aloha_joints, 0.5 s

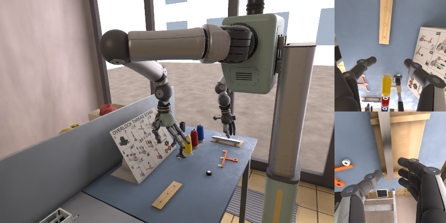R joints 64 67 -124 112 -46 -21 -142, 226 -367 68, -20 0 -98, 0 -100 0, 30, tips 0 -24 144, 23 23 147, 0 23 146, -23 23 147. L joints 96 43 -122 131 -66 -14 -6, 357 200 247, 0 1 -100, 100 1 0, 54, tips 0 37 145, 23 -102 129, 0 -35 147, -23 -103 129. Torso joints 930. Base. Camera -131 943 701, 51 -80 -33, -85 -52 -5
[1.675, 0.756, -2.128, 2.282, -1.149, -0.248, -0.112, 0.43, 0.000, 0.037, 0.145, 0.023, -0.102, 0.129, 0.000, -0.035, 0.147, -0.023, -0.103, 0.129, 1.119, 1.173, -2.161, 1.951, -0.807, -0.372, -2.482, 0.24, 0.000, -0.024, 0.144, 0.023, 0.023, 0.147, 0.000, 0.023, 0.146, -0.023, 0.023, 0.147, 0.930, 0.000, 0.000, 0.000]

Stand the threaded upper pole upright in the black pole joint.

[1.675, 0.756, -2.127, 2.282, -1.149, -0.247, -0.113, 0.43, 0.000, 0.037, 0.145, 0.023, -0.103, 0.130, 0.000, -0.035, 0.147, -0.023, -0.103, 0.129, 1.088, 1.139, -2.164, 1.914, -0.781, -0.374, -2.486, 0.25, 0.000, -0.026, 0.145, 0.023, 0.024, 0.147, 0.000, 0.024, 0.146, -0.023, 0.024, 0.146, 0.930, 0.000, 0.000, 0.000]
